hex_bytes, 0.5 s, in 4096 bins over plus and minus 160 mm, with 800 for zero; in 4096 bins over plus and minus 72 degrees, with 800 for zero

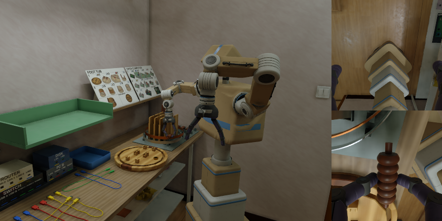R 42 604 1697, 7 98 -16, 94 -12 -32, 23, tips 0 -19 145, 0 20 146. L 165 340 922, 0 100 0, -92 0 39, 126, tips 0 75 146, 0 -74 147. Base. Camera 716, 1 24 97, 100 -2 0

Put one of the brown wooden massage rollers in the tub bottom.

17E4E08C98B5834852EF58008008008008008008087FB802800800800000800800800800800800800800800
